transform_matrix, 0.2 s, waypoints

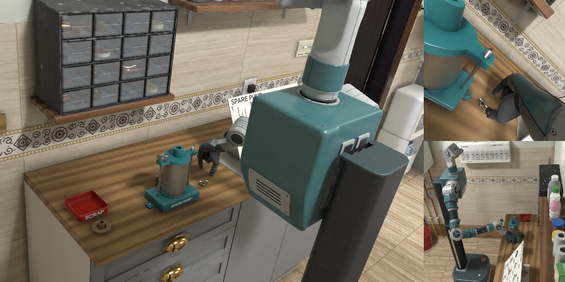R 538 -255 921, 0 0 -100, 100 1 0, 20, tips 15 22 124, 15 71 126, 7 44 74, -10 40 66, -21 40 59. Base. Camera -349 691 1721, 60 -65 -47, -66 -73 15
matrix: -0.009 1.000 0.005 0.538 1.000 0.009 -0.005 -0.255 -0.005 0.005 -1.000 0.921; gripper: 0.020; thumb: 0.015 0.022 0.124; index: 0.015 0.071 0.126; middle: 0.007 0.044 0.074; ring: -0.010 0.040 0.066; little: -0.021 0.040 0.059
base: 0.000 0.000 0.000

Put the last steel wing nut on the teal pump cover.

matrix: 0.002 1.000 0.006 0.538 1.000 -0.002 -0.007 -0.256 -0.007 0.006 -1.000 0.896; index: 0.015 0.071 0.125
